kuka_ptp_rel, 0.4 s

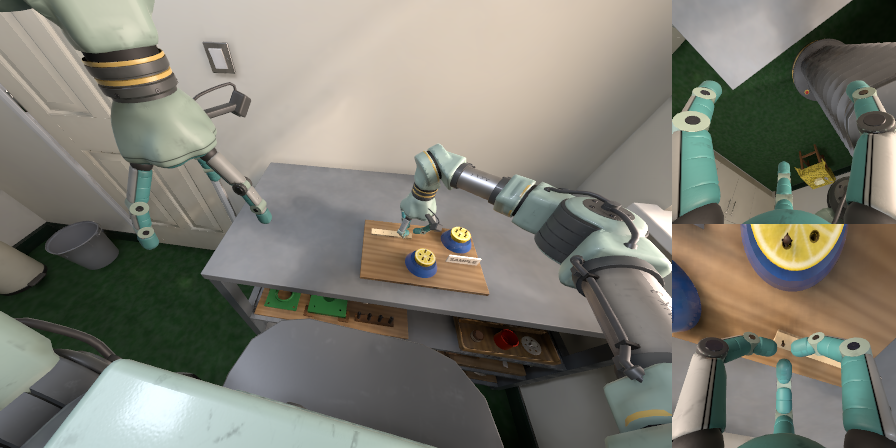R joints 82 19 -91 70 -128 102 114, 592 -106 897, 0 0 -100, 7 100 0, 18, tips 0 -17 133, 15 9 133, -14 8 132. L joints -17 131 49 130 -75 99 -60, 294 246 1205, 0 0 -100, 0 -100 0, 142, tips 0 82 147, 71 -41 147, -71 -41 147. Torso joints 394. Base. Camera 103 18 1428, 66 14 -74, 22 -98 0

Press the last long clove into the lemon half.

R: PTP_REL {A1 -0.73, A2 -0.11, A3 -0.04, A4 -0.66, A5 -0.16, A6 -0.75, A7 -0.15}
R: GRIP(8.6)
R: SET_thumb({thumb_x 0.0, thumb_y 6.1, thumb_z 0.0})
R: SET_index({index_x -4.1, index_y -3.1, index_z 0.1})
R: SET_middle({middle_x 4.1, middle_y -2.1, middle_z 0.1})
